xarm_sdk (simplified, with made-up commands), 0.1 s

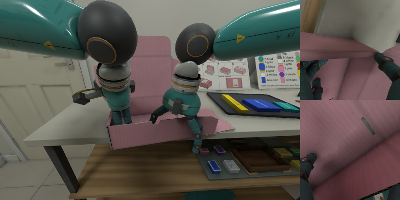R 439 -67 828, 6 8 -99, -47 -88 -10, 124, tips 0 -72 145, 12 69 147, -12 69 147. L 488 97 878, 54 19 -82, 73 38 57, 87, tips 0 54 145, 12 -50 146, -12 -50 147. Base. Head 0 25. Camera 197 -1 1053, 91 0 -42, 0 -100 0
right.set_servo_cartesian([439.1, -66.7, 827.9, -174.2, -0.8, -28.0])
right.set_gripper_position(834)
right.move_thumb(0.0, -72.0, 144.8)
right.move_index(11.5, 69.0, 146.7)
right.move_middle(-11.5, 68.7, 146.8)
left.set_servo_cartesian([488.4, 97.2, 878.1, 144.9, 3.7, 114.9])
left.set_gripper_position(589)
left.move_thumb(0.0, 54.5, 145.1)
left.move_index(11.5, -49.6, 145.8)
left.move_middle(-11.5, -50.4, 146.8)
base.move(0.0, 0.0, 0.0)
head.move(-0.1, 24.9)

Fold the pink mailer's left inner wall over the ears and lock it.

right.set_servo_cartesian([438.1, -75.6, 814.5, -178.6, -0.4, -28.5])
right.set_gripper_position(734)
right.move_thumb(0.0, -42.1, 150.8)
right.move_index(11.5, 68.3, 147.0)
right.move_middle(-11.5, 68.6, 146.9)
left.set_servo_cartesian([488.3, 104.7, 861.5, 145.1, 2.6, 114.0])
left.set_gripper_position(502)
left.move_thumb(0.0, 51.2, 145.7)
left.move_index(11.5, -49.1, 146.8)
left.move_middle(-11.5, -50.7, 146.8)
base.move(0.1, 0.0, 0.0)
